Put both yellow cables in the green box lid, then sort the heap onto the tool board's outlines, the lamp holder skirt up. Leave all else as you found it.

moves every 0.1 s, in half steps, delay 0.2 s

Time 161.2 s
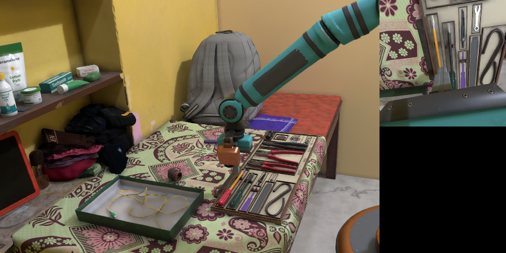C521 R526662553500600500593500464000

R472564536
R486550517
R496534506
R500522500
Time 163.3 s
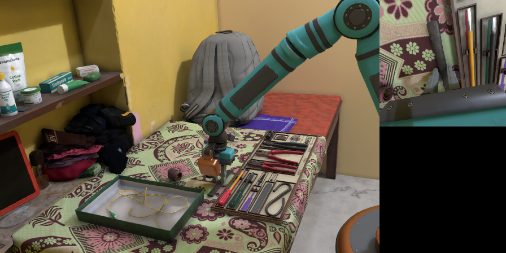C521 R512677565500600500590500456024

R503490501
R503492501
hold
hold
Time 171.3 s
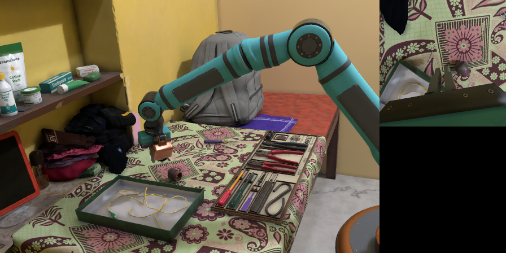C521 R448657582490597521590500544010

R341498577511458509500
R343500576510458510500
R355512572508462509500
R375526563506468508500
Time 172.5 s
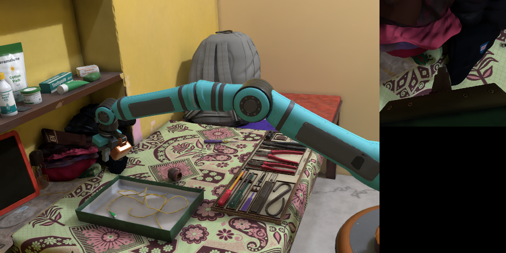C521 R400665606474594522565500576000

R500506503
R493522511500498500500
R490538516
R489544517
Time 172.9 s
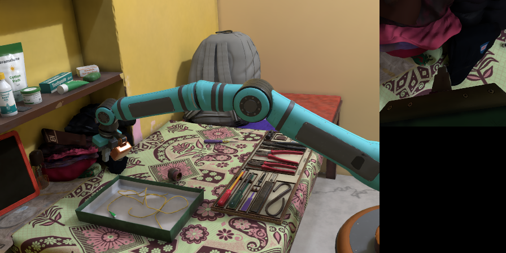C521 R400666606474594522565500576000

R493538514501500502500
R498528507
R501516502
hold
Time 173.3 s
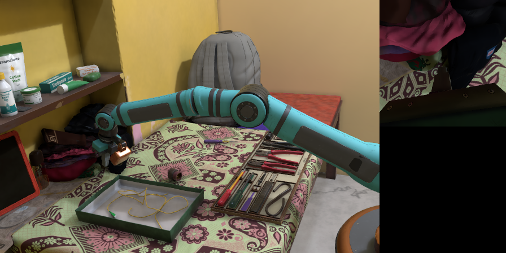C521 R398673609474594522564500577000

R501500494500502500500
R497500487500508500500
R495500478500512500500
R492500472500516500500
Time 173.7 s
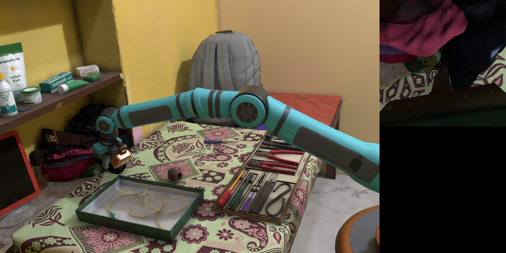C521 R398675609474594522564500577000

R493500471500516500500
R494500470500518500500
R495500472500518500500
R494498472500518500500
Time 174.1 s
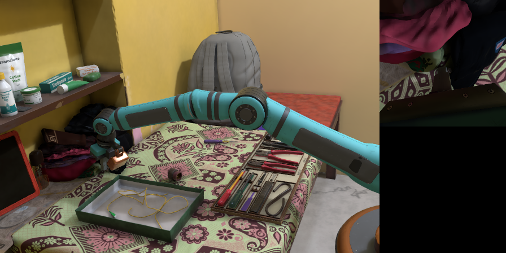C521 R396675605476594525571500571000

R495494479499514501500
R499494486
hold
hold
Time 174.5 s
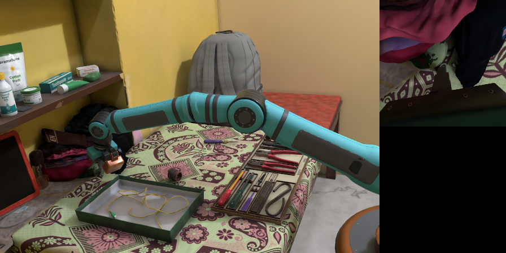C521 R395676601478594526577500564000

hold
hold
R507488516500490500500
R515482533501480498500
R518484547501474498500
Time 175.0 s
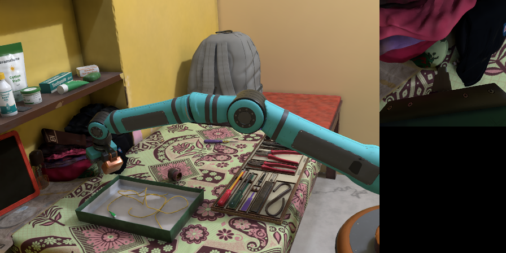C521 R395676601478594526577501563000

R520494547500474500500
R513506532500480500500
R508512517
hold
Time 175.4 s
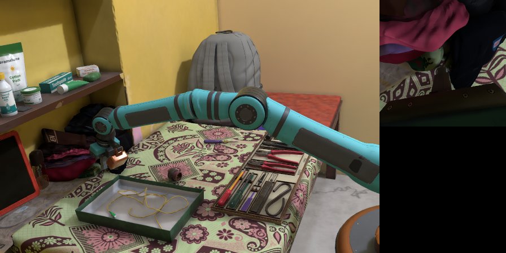C521 R397674607476594524569500572000

hold
R501504502
hold
hold
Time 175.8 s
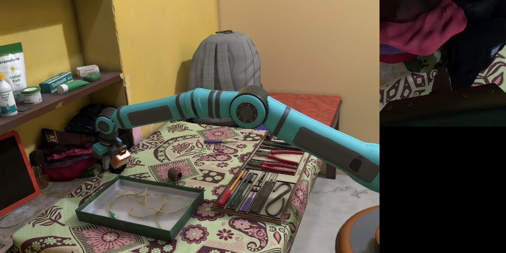C521 R398675609474594522565500576000

R499502493500506500500
R497502484501512502500
R493502477501514502500
R493502471501516501500
R492502469500516500500
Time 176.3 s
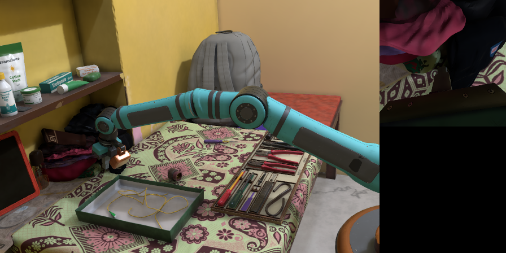C521 R398675609475594524568500573000

R492504469500516500500
R492502470499516499500
R493498475500516500500
R497494482
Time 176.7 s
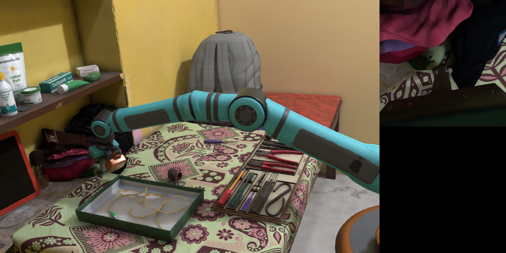C521 R396676604477594526574499567000

hold
hold
hold
hold
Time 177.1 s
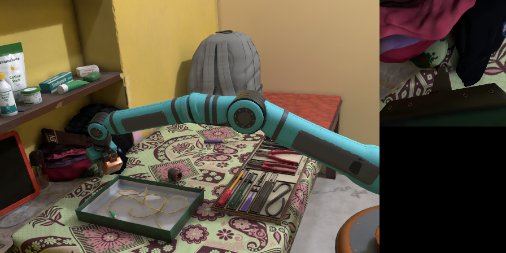C521 R395676601479594527578499563000

R499486507500502500500
R502478517
R505480529499506502500
R510488536499508502500
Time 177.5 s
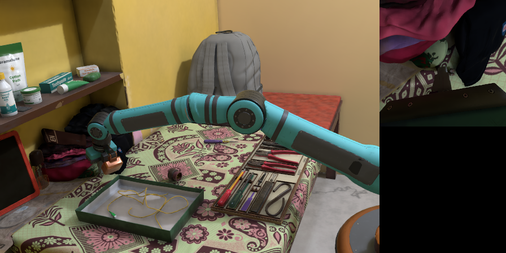C521 R395675601479594527578499562000

R511502529497508500500
R508512519
R505516506
R504516501500502500500
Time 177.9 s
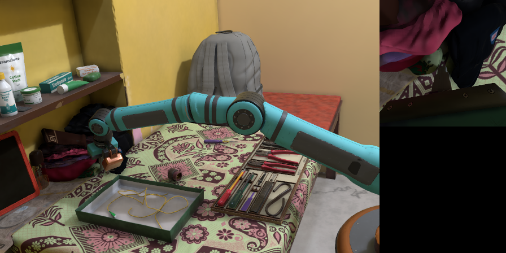C521 R396675607480594527581500559000

R507510490497506498500
R511504481494510495500
R514500473489512492500
R516498470487514491500
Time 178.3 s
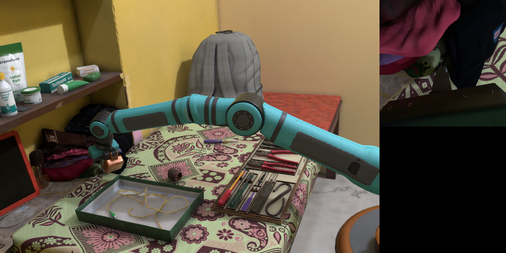C521 R397677606481595526582500558000

R517498468487514491500
R519500467487516491500
R518498466486516492500
R518498469485516494500
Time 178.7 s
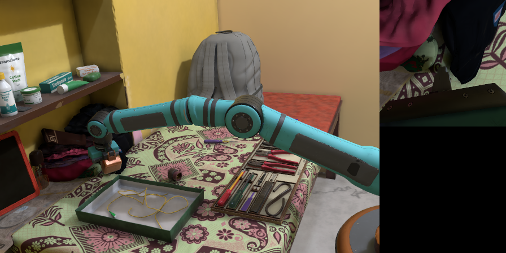C521 R399678602487597521586500551000

R515498469485514494500
R515496472488512494500
R510496480491508496500
R508496488
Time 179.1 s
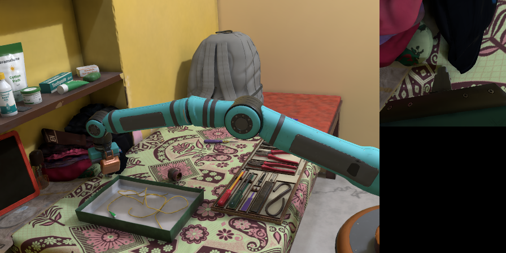C521 R401678597493599514590501543000

R504496495
hold
hold
hold
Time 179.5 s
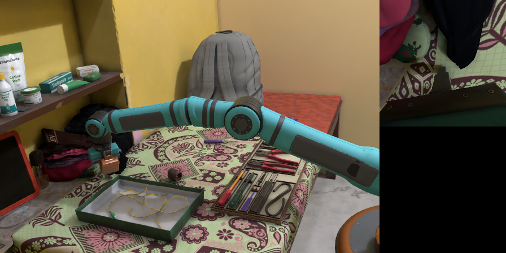C521 R402678595495599511591500541000

R502480501498506499500
R504466502498512499510
R504462500496530498508
R508470497496548498500
R509482493494566500506
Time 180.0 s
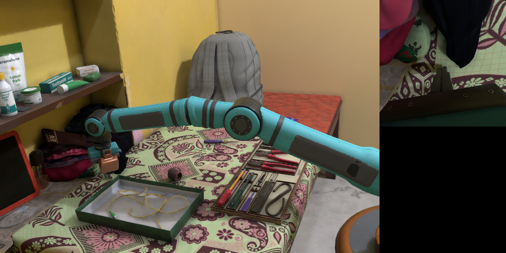C521 R402675595496599510593500537008

R511488491494576500511
R512490490492580500500
R511490489492582501506
R511492488492582502500
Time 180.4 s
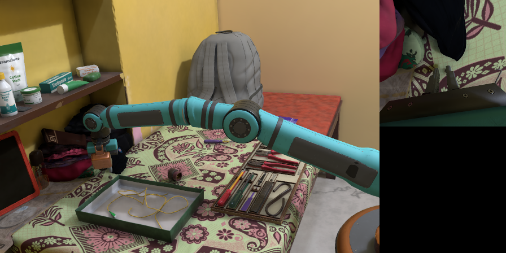C521 R403673594499600508600501502017

R510492488492580503504
R509492489492576502500
R509494490493568503500
R507494492495554503500
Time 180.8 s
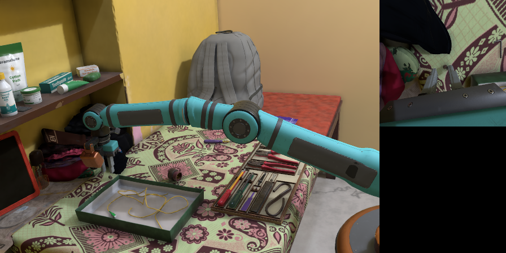C521 R404672593501600504592501462027

R505494494497540502500
R505494496498524501500
R503496497499512501503
R503496497
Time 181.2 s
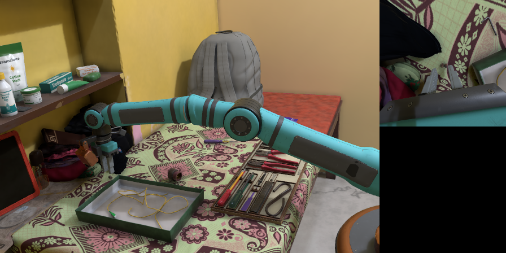C521 R405671591500600500574500433027

hold
hold
hold
hold
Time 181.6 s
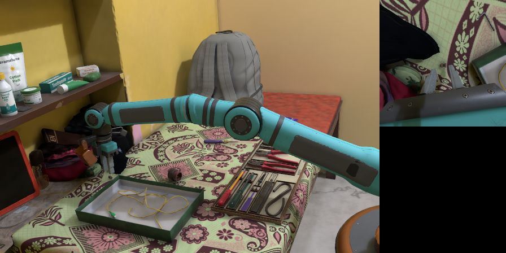C521 R405671591500600500571500429030

hold
hold
R504496499
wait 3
R504498499501508501497
R504502499501516501500
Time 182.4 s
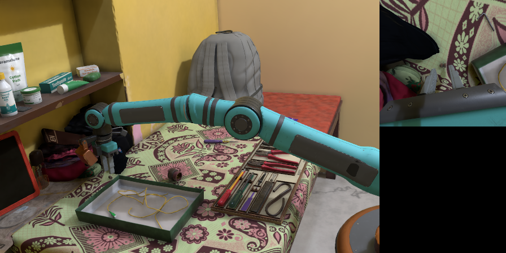C521 R406672591500600500571500429030

R504510499501526501500
R503520500500528500500
R503530500500522500500
R503532500
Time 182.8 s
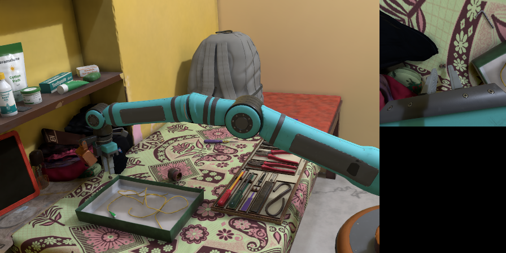C521 R406672591499600500565500424027

R504522498
hold
hold
R503498500
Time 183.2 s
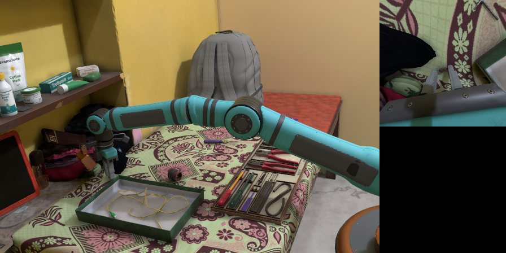C521 R406678591500600500558500418027

hold
R503498500500500500497
hold
R501494498500500500497
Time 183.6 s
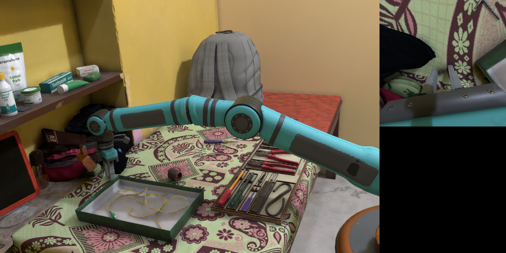C521 R406678591500600500558500418027

hold
R501496498500500500497
hold
R503496500500500500497
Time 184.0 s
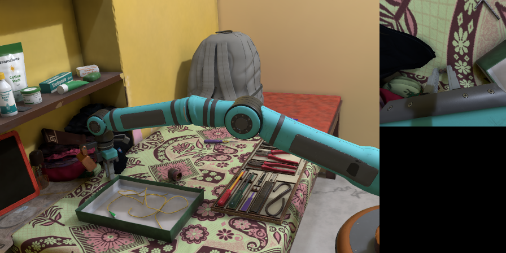C521 R406678591500600500558500418018

hold
R503496500500500500497
hold
R503488500
R503472500
R503452500
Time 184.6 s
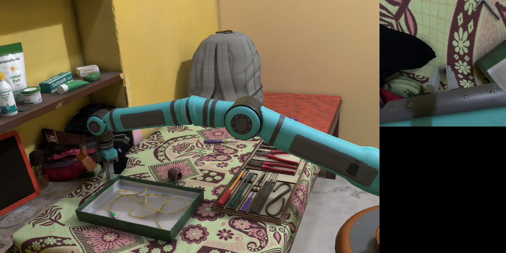C521 R406678591500600500558500418017

R501434498
R501430498
R502438497
R504456498
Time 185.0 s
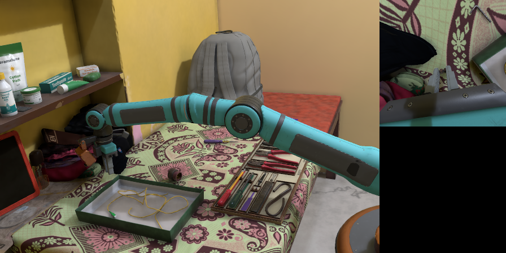C521 R406670591500600500558500418017

R504474498
hold
R503494500
hold
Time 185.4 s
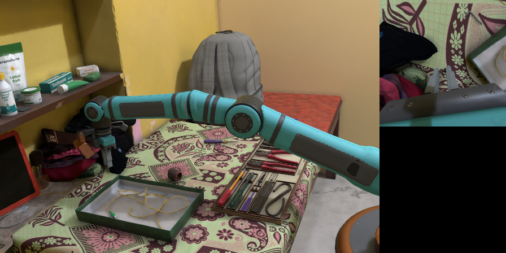C521 R406665591500600500558500418017

hold
R506474499
R512456501
R539450511502498501500
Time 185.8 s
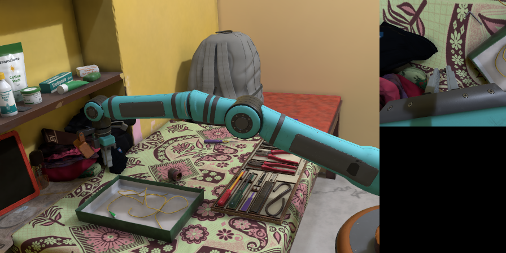C521 R406664591500600500558500418017

R572462519502496501500
R608478531500492500500
R635486538500490500500
R653494546500490500500
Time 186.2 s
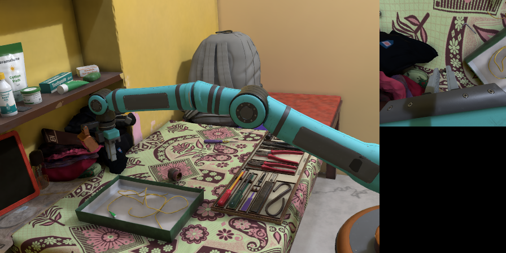C521 R415658594500600500559500420017

R662496548500490500500
R667496547500488500500
R666496547500488500500
R666494548500488500500
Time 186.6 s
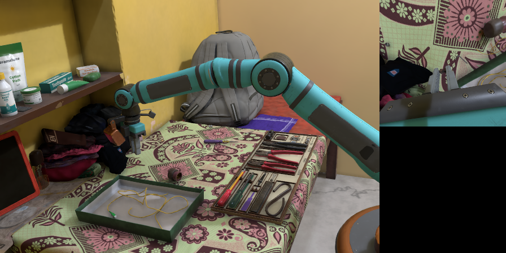C521 R437658601500600500564500423017

R665494548500488500500
R665494550501488499500
R664496547501488499500
R663496547501490499500
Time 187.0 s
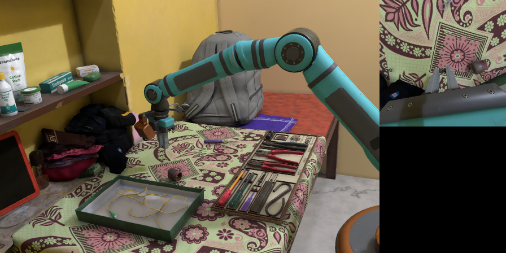C521 R464658609499600500569501428017

R664496548500490500500
R665496550500490500500
R665496548499488499500
R665496547500488497500
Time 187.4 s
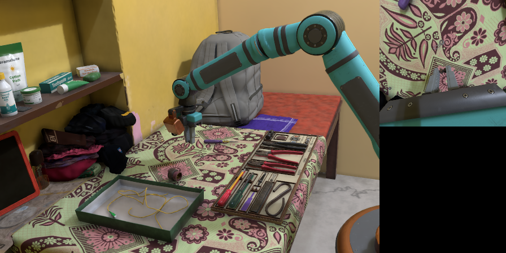C521 R490658617499600500573501432017

R663496548500488497500
R663496550502488499500
R664496549502488499500
R664496549500488500500
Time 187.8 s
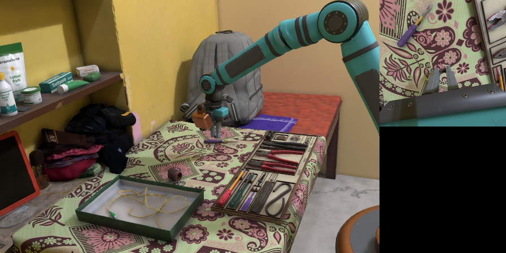C521 R520658626499600500578500438017

R665496548500490500500
R664496551500490500500
R665496549502490499500
R663496550501488497500
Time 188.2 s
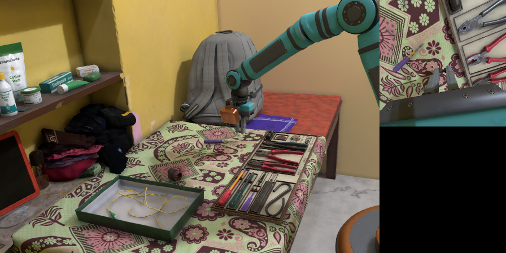C521 R547658634499600500582501443017

R663496550501488497500
R664496551501488497500
R665496550502488499500
R661502548502490499500
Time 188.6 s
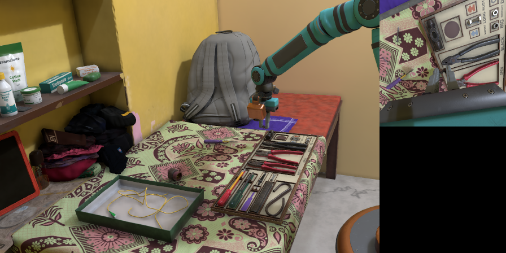C521 R574658642499600500586501449017

R653510546502490499500
R627530540501492497500
R590552529499494498500
R552564518
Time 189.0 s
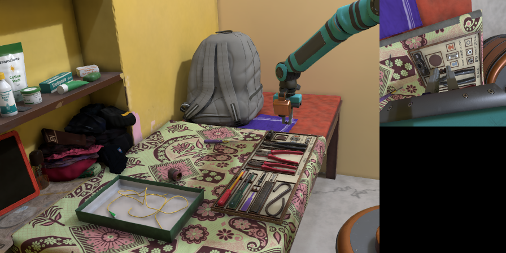C521 R599659650499600500589501454017

R524566508
R509554504
R503540501
R502528499
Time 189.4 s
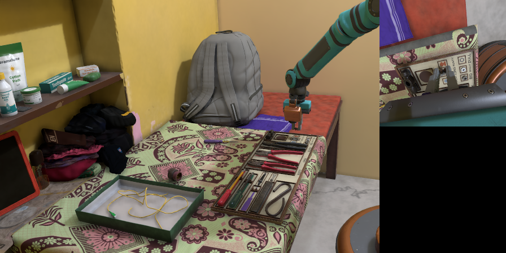C521 R605670652499600500589500455017

R502522499
R502514499
hold
R502502499
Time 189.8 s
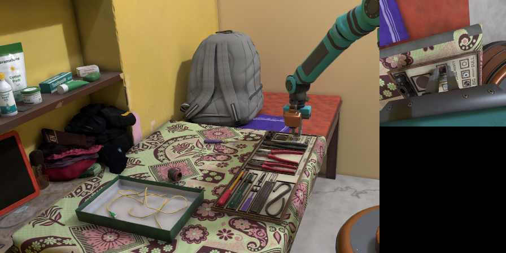C521 R605674652500600500589500455017

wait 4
R500498500
hold
hold
R499498498500500500507
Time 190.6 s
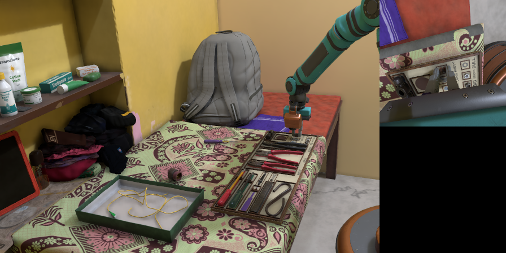C521 R605675652500600500589500455017

hold
hold
R502498499
R502486499
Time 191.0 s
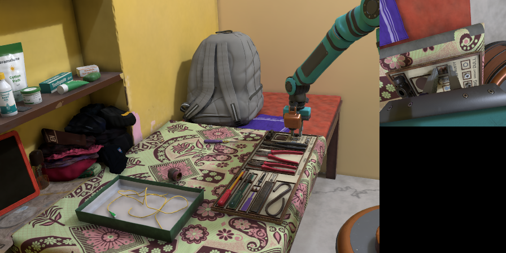C521 R605675652500600500589500455024

R502466499
R496436504502498499500
R483408511502496499500
R453404526504492498503
R416424548506486499500
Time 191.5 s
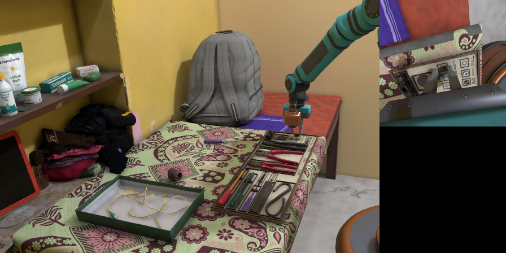C521 R605670653500600500590500456024

R384456564510482497500
R366480576509480496500
R359492579511478495500
R357496579512478498500
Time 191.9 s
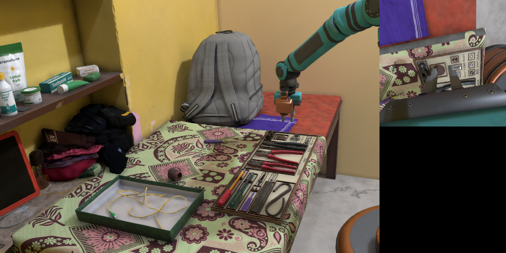C521 R594659659501600503592500461027

R356498579512476498503
R355498580512478498500
R356498580512478499500
R357498579512478499500
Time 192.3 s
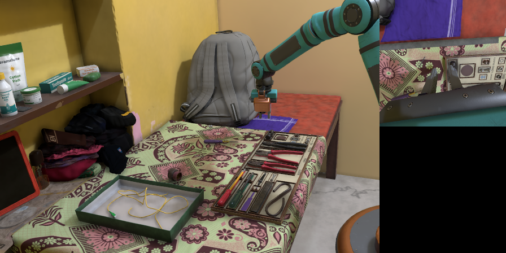C521 R570658672503600509596500473030

R357498578512478499500
R356498579512476500500
R354498579512476500504
R356498579512478501500
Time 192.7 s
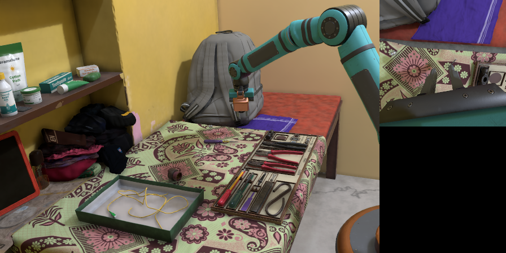C521 R543658687503599516599499487030

R368510575510480501500
R387532570510484501500
R419548556508488502500
R454554540506492502500
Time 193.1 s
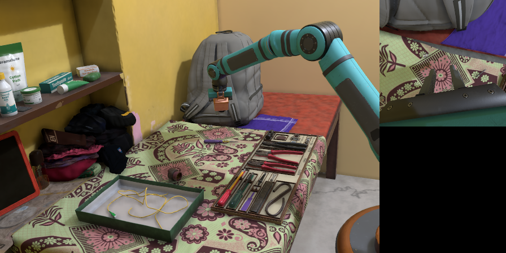C521 R523658698501598521600499498034

R482542524
hold
R502508502
hold
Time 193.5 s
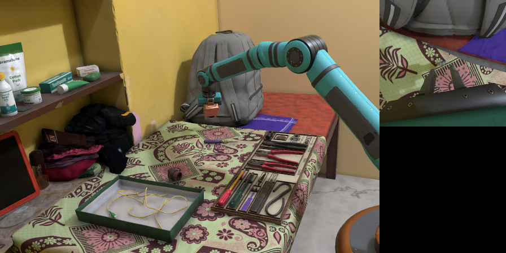C521 R512667706499597525600500503034

hold
hold
R502508504500504500497
R500520508498508500500
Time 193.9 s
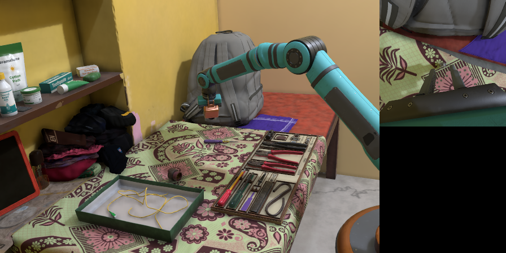C521 R512668706499597525600500503034

R500536512498510500497
R500544514498508500497
R502540512500506500497
R502532510
